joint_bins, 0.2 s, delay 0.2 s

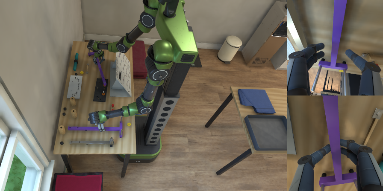R joints 29 21 47 -24 -94 -42, 448 -463 844, 8 4 -100, 96 28 9, 15, tips 0 -16 144, 12 16 146, -12 16 146. L joints 9 -3 83 34 -98 86, 370 221 877, -24 7 -97, 0 -100 -7, 51, tips 0 35 145, 12 -34 147, -12 -34 147. Torso joints 831. Base. Camera 332 1023 2446, -15 -57 -81, -99 5 15

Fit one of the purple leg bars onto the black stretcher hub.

128 129 126 128 129 128 1 128 128 128 128 128 128 128 128 128 128 128 128 128 128 128 105 128 128 128 128 128 128 128 128 128 128 128 128 128
